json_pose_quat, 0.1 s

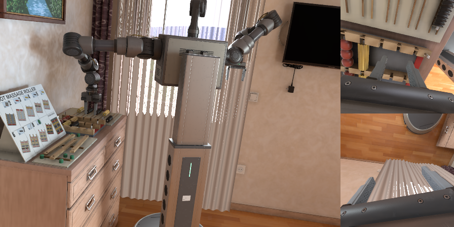R 345 -450 347, 0 0 -100, 0 100 0, 110. L 254 524 86, -3 1 -100, -36 -93 0, 46. Base. Camera -1693 612 601, 93 -28 -24, -26 -96 11
{"right": {"position": [0.345, -0.450, 0.347], "rotation": [0.000, -0.001, -1.000, 0.000], "gripper": 0.110}, "left": {"position": [0.254, 0.524, 0.086], "rotation": [0.001, -0.983, 0.183, 0.014], "gripper": 0.046}, "base": [0.000, 0.000, 0.000]}

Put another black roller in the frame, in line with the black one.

{"right": {"position": [0.344, -0.451, 0.347]}, "left": {"position": [0.289, 0.482, 0.085], "rotation": [-0.002, -0.983, 0.184, 0.008]}}
